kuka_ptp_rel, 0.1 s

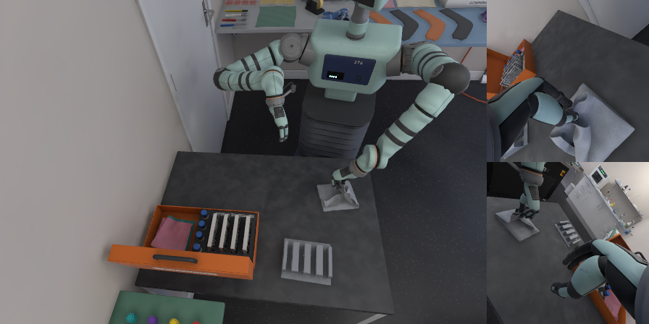R joints 51 65 -23 134 101 -104 72, 427 -184 220, 0 0 -100, 88 47 0, 36, tips 13 15 104, 18 63 105, 3 64 105. L joints 122 35 -140 97 9 14 96, 491 63 69, -4 11 -99, -32 94 12, 0, tips 12 -32 105, 16 -42 105, 2 -39 105. Torso joints 244. Base. Camera 1118 -35 1010, -54 -25 -80, -32 94 -8

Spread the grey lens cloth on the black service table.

R: PTP_REL {A1 -0.07, A2 0.02, A3 0.06, A4 -0.02, A5 0.00, A6 0.04, A7 -0.08}
R: GRIP(35.7)
L: PTP_REL {A1 -0.66, A2 4.41, A3 1.47, A4 2.60, A5 -0.68, A6 -0.83, A7 -1.97}
